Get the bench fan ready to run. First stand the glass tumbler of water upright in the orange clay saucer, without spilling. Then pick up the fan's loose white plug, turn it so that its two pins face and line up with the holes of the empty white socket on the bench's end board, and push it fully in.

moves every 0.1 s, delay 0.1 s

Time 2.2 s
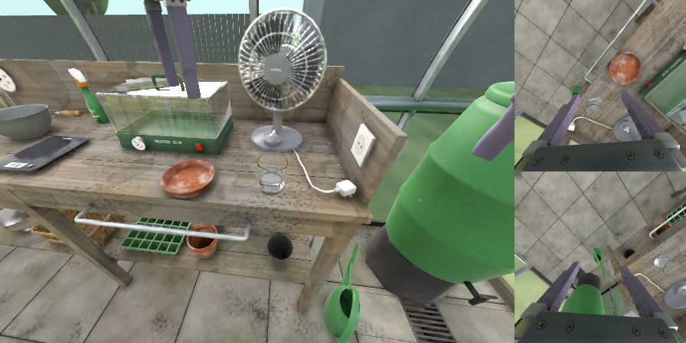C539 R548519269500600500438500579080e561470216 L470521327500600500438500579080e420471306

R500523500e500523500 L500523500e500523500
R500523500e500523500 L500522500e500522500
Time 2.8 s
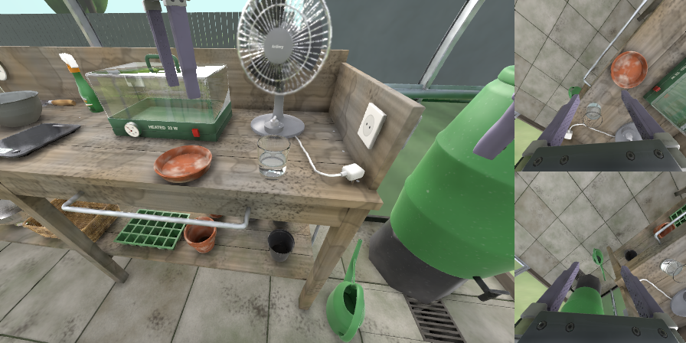C539 R548518269500600500438500578080e561470216 L470521327500600500438500579080e420471306

R500522500e500522500 L500522500e500522500
R500520500e500522500 L500521500e500522500
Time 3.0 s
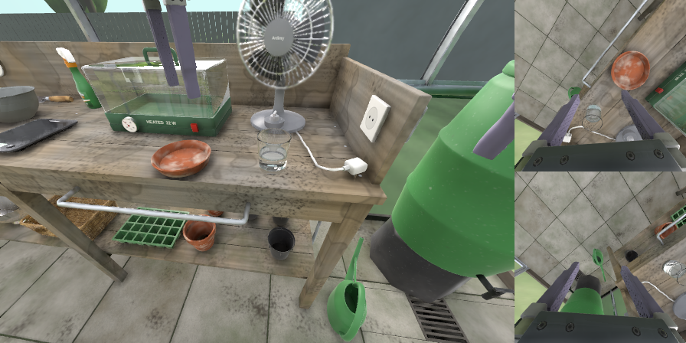C539 R548519269500600500438500579080e561470216 L470520327500600500438500579080e420471306

R500517500e500520500 L500517500e501521500
R500513500e500515500 L500512500e501517501
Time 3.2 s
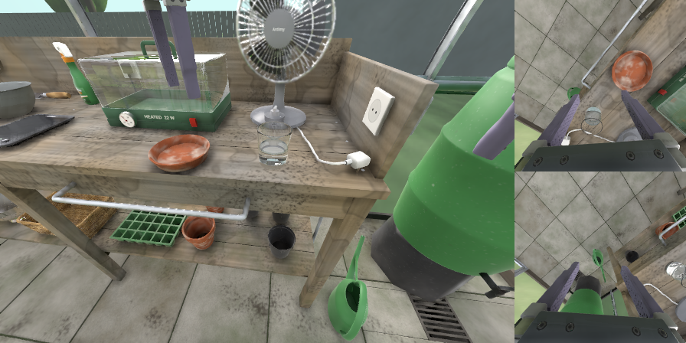C539 R548518269500600500438500579080e561470216 L470520327500600500438500579080e420471306

R500508500e500509500 L500508500e501510500
hold
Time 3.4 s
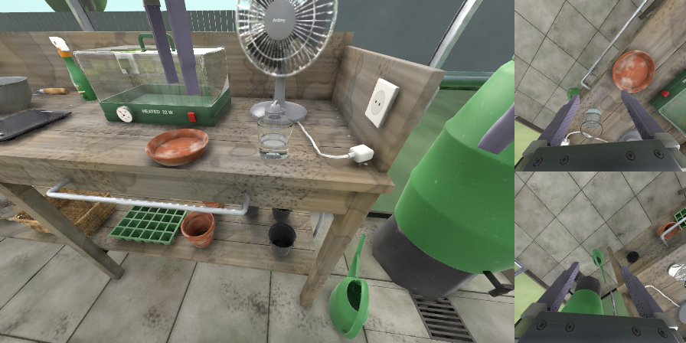C539 R548517269500600500438500579080e561469216 L470519327500600500438500579080e420471306

L500501500
hold
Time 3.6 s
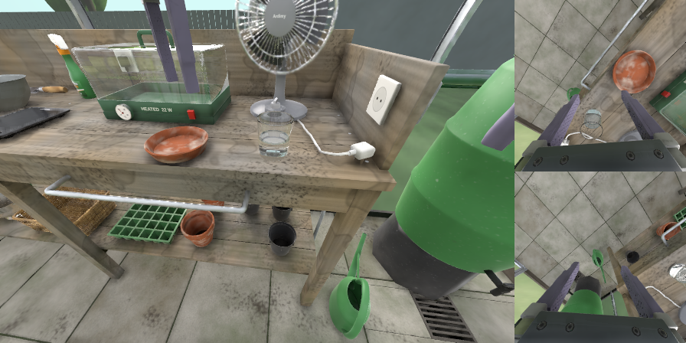C539 R548517269500600500438500579080e561469216 L470519327500600500438500579080e420471306

hold
L504505503502502496500
L509509506504505491500
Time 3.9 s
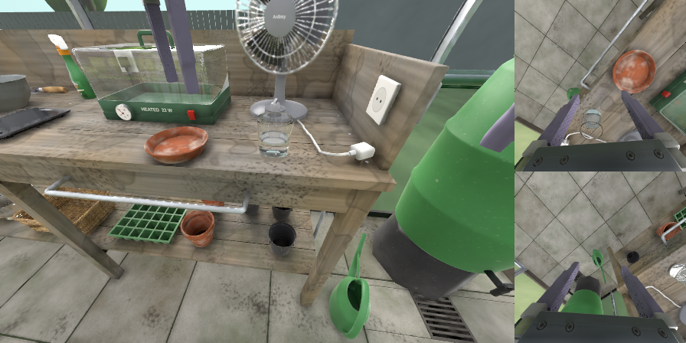C539 R548517269500600500438500579080e561469216 L470519327500600500438500579080e420471306

L515514509507508484500
L520517512510511480500
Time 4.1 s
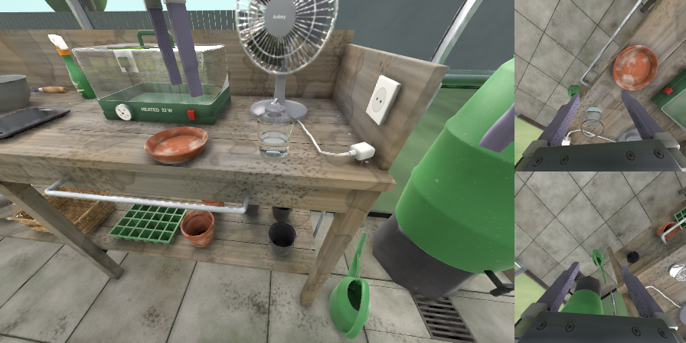C539 R548517269500600500438500579080e561469216 L472521329506600502441501581080e418472305

L524520514511513476500
L525520515512514475500
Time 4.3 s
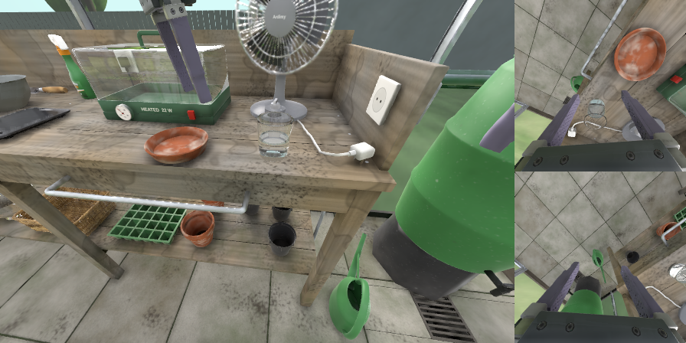C539 R548517269500600500438500579080e561469216 L476524331520598508447504585080e415477302

L525520515512514474500e485527476
L524518514512513475500e490523479
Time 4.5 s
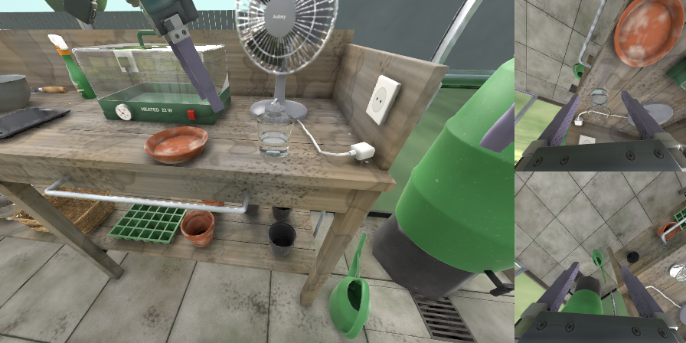C539 R548517269500600500438500579080e561469216 L481528334538592512457505590080e412483298

L520516513511511478500
L517513511509509481500
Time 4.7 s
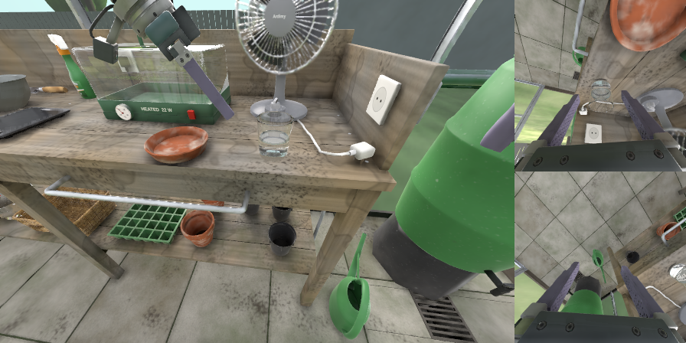C539 R548517269500600500438500579080e561469216 L486532337554583515467505594080e410488293

L513510508507507485500
L510507505505505489500
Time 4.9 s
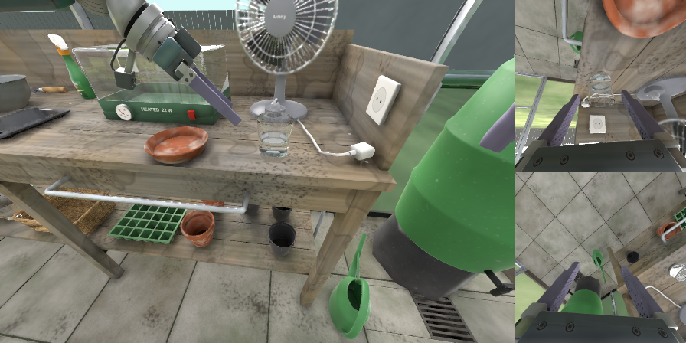C539 R548517269500600500438500579080e561469216 L489535339566573516474503596080e409492291

L505504503503503495500
hold
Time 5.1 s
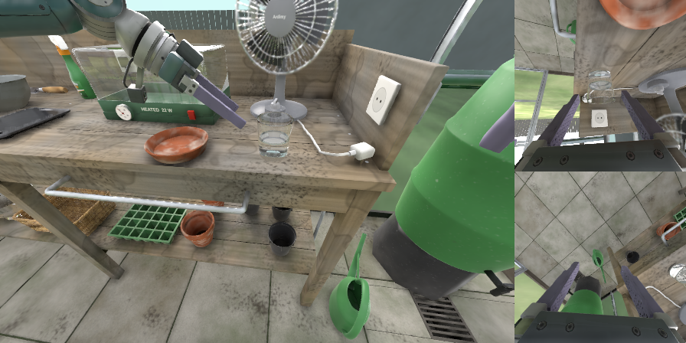C539 R548517269500600500438500579080e561469216 L491536340573567516478501597080e410495290

hold
L500500500500500500500
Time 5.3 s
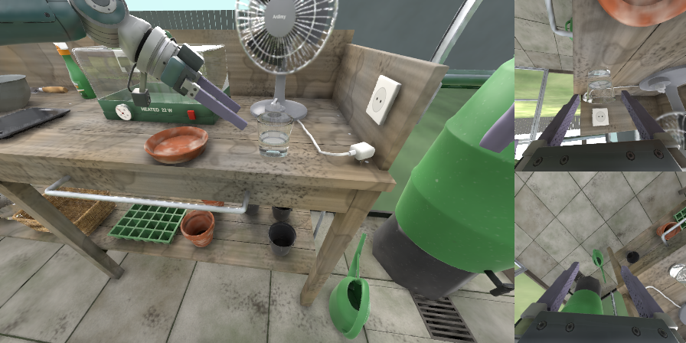C539 R548517269500600500438500579080e561469216 L492537340574566516479500598080e410495290

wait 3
L506506501
L514512502
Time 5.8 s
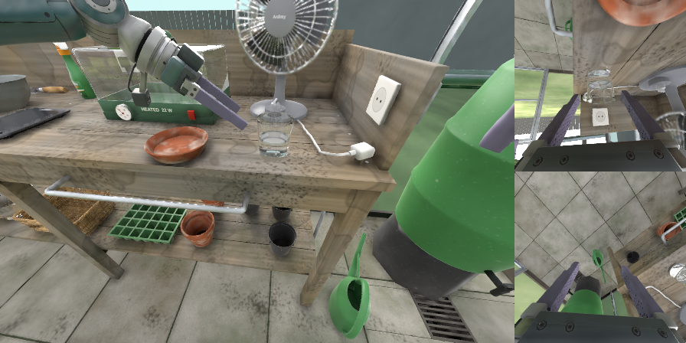C539 R548517269500600500438500579080e561469216 L492537340574566516479500598080e410495290

L523519504500500499500
L528523505
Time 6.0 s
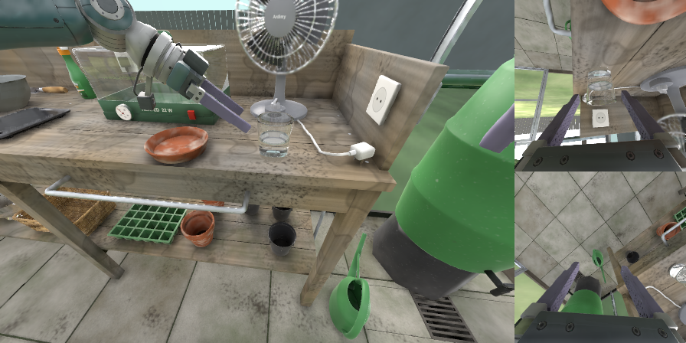C539 R548517269500600500438500579080e561469216 L494539341574566516479500598080e412496291

L528524506
L526523506
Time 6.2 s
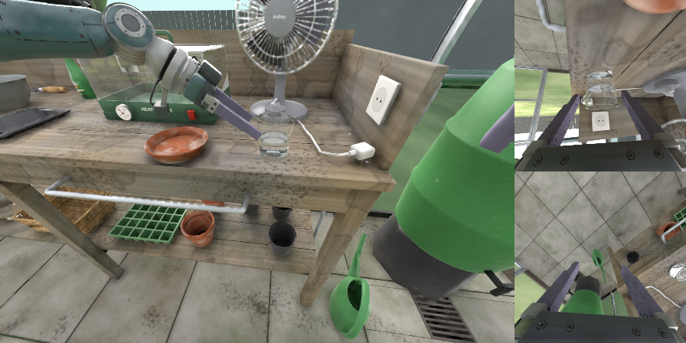C539 R548517269500600500438500579080e561469216 L500544342574565516479500598080e416497295

L522521505
L519518504
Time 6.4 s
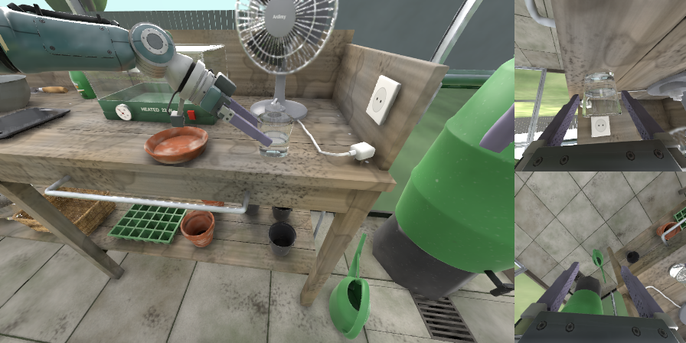C539 R548517269500600500438500579080e561469216 L505548343574565516479500598080e420499297

L515514503
L512510503
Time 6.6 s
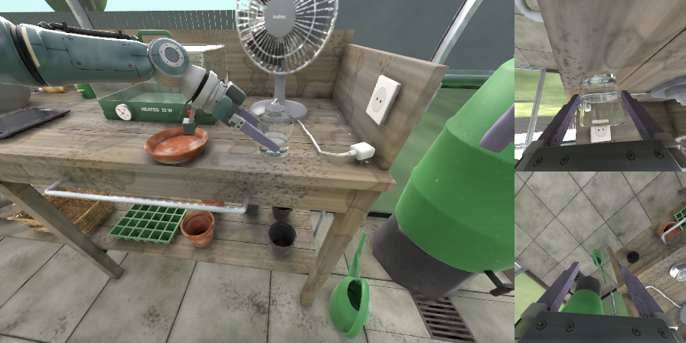C539 R548517269500600500438500579080e561469216 L510552344574565516479500598080e424502298

L507506501
hold
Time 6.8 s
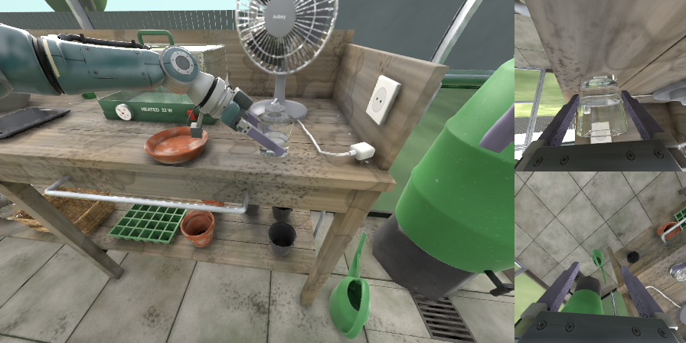C539 R548517269500600500438500579080e561469216 L512554344574565516479500598080e427504298

hold
L499500500500500500460
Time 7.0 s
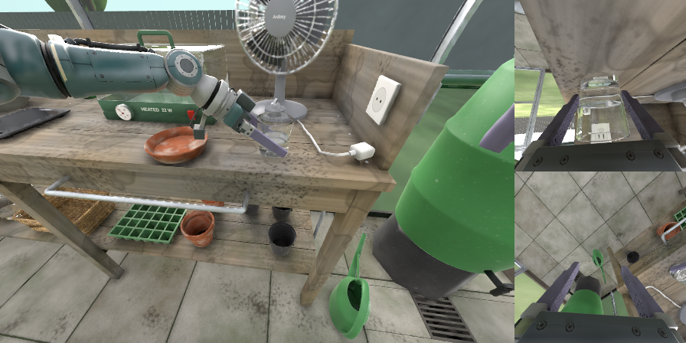C539 R548517269500600500438500579080e561469216 L513555344574565516479500598080e428505298

L500500501500500500460
L500500500500500500460
L500500500
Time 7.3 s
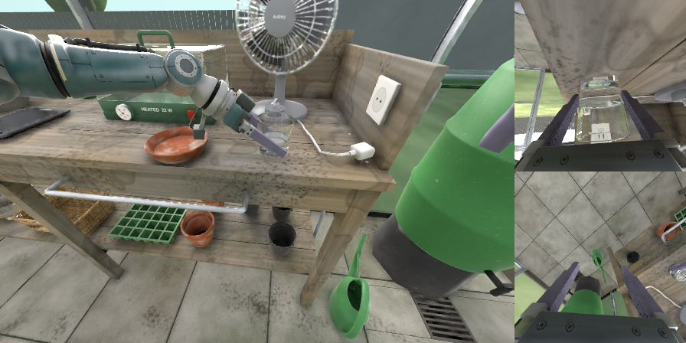C539 R548517269500600500438500579080e561469216 L513555344574565516479500598080e428505298

L500500500500500500460
L500500500500500500490
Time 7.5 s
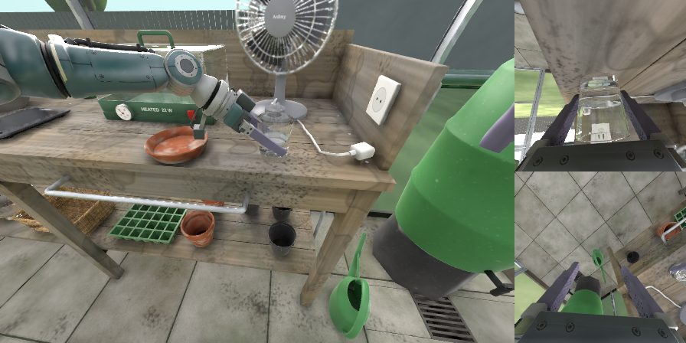C539 R548517269500600500438500579080e561469216 L513555344574565516479500598075e428505298

L500500500500500500490
L500500500500500500490
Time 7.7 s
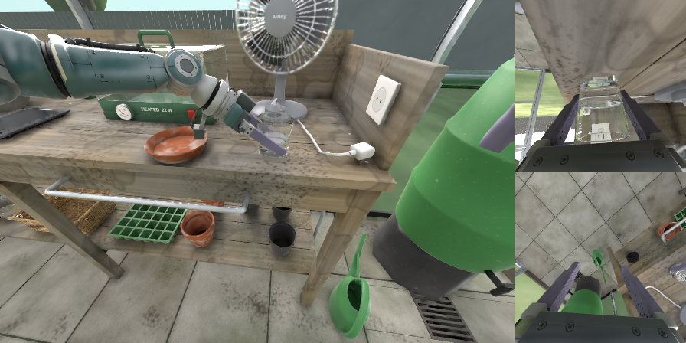C539 R548517269500600500438500579080e561469216 L513555344574565516479500598074e428505298

hold
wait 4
L500493500
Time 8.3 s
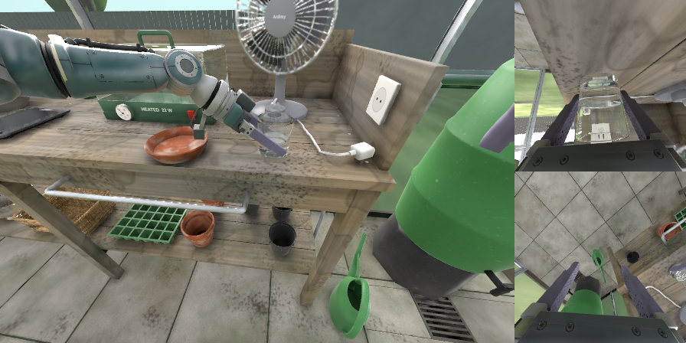C539 R548517269500600500438500579080e561469216 L513555344574565516479500598074e428505298

L499486500500500501500
L498475502
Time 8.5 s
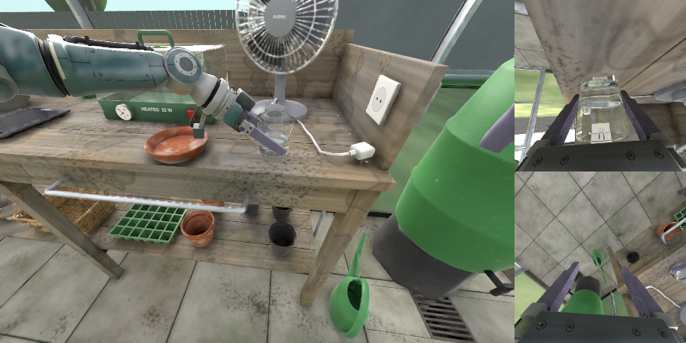C539 R548517269500600500438500579080e561469216 L513554344574565516479500598074e428505298

L493469502500498500500
L480471504500494500500
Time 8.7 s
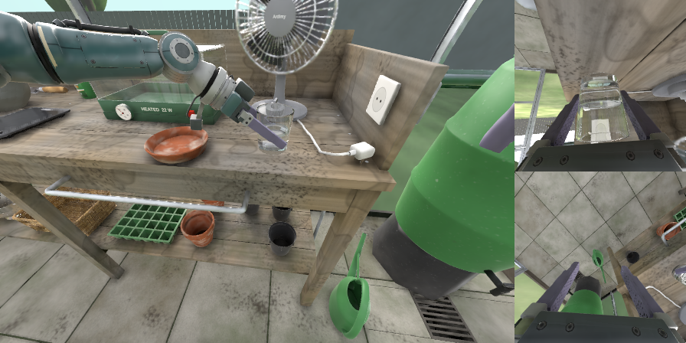C539 R548517269500600500438500579080e561469216 L512549345573566516479500598074e426502300

L467478504500490500500e471483489
L456487505500487500500e470496477
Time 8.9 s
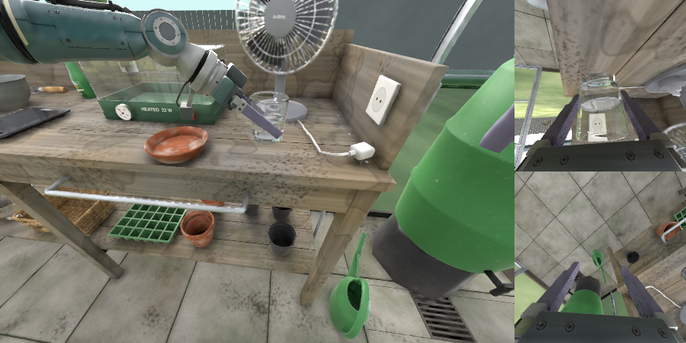C539 R548517269500600500438500579080e561469216 L507543345572566520473500596074e422497300

L450495506500485499500e471505468
L446498507500484500500
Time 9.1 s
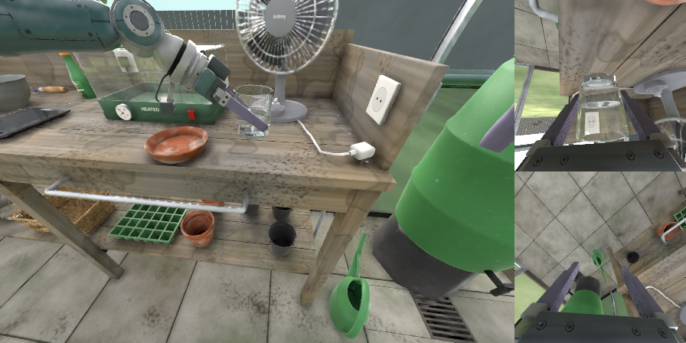C539 R548517269500600500438500579080e561469216 L498541346570566526464500593074e416495296

L444499508501484500500
L444499508501484500500
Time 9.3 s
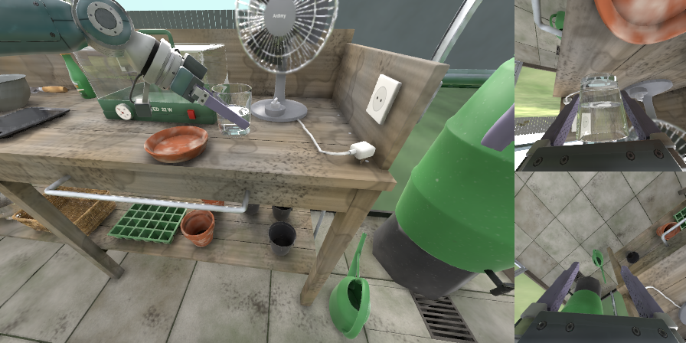C539 R548517269500600500438500579080e561469216 L487540347567566534454500589074e410496289

L444500508500484500500
L446499508500484500500e492510466
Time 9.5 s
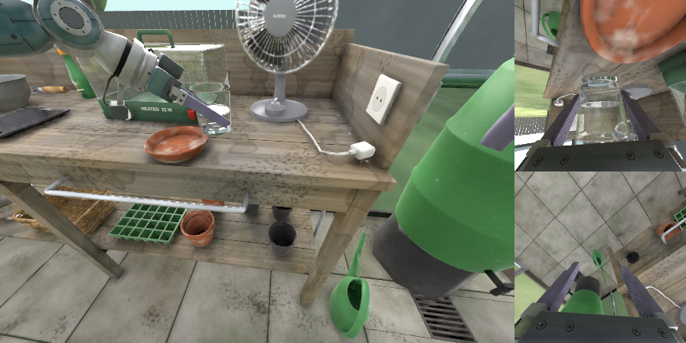C539 R548517269500600500438500579080e561469216 L476540349563566541445500584074e406498281

L447500507500485500500e497513468
L455504505500487500500e502516473
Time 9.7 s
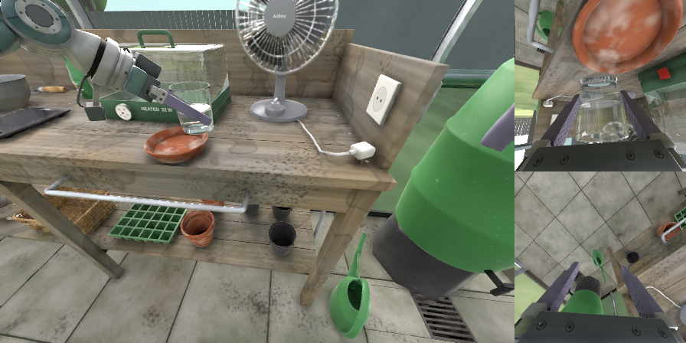C539 R548517269500600500438500579080e561469216 L465540350558566548436500577074e404499274

L463509504500489500500e504514480
L477513503500493500500e505511487
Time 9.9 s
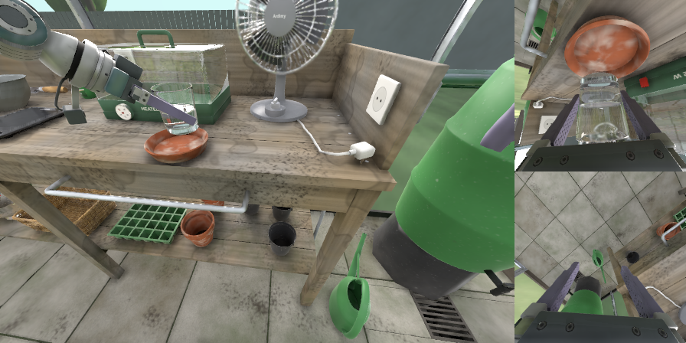C539 R548517269500600500438500579080e561469216 L457541351554566553430500572074e404502269

L489515501
L497510501
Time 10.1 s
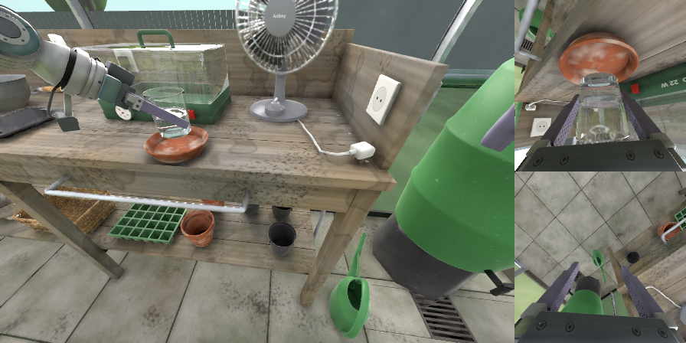C539 R548517269500600500438500579080e561469216 L453544352551566555427500569074e405504266

hold
hold
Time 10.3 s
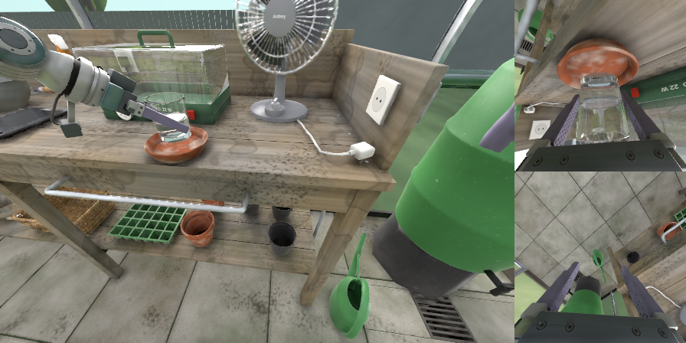C539 R548517269500600500438500579080e561469216 L452546352551566555427500569074e406505266

hold
L500504500
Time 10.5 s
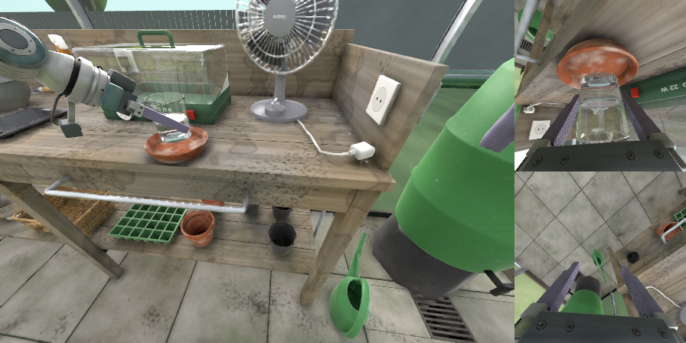C539 R548517269500600500438500579080e561469216 L452546352551566555427500569074e406505266

L500510500501500500500
L500513500
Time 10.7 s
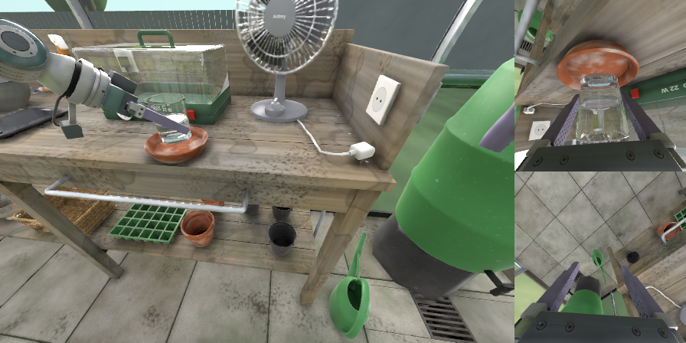C539 R548517269500600500438500579080e561469216 L452547352551566555427500569074e406506266

L499512500
L499509500500499499500
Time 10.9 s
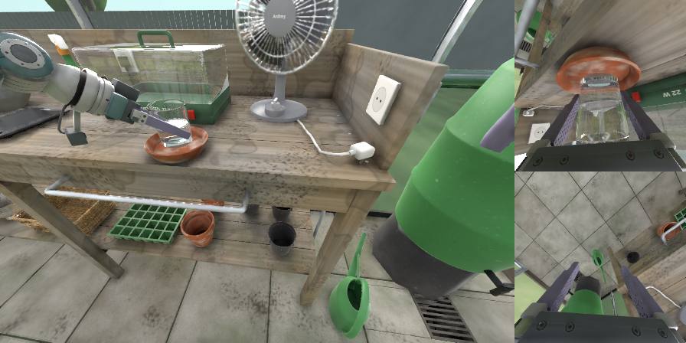C539 R548517269500600500438500579080e561469216 L452550352551566555427499569074e407507265

L500509500500499499510
hold
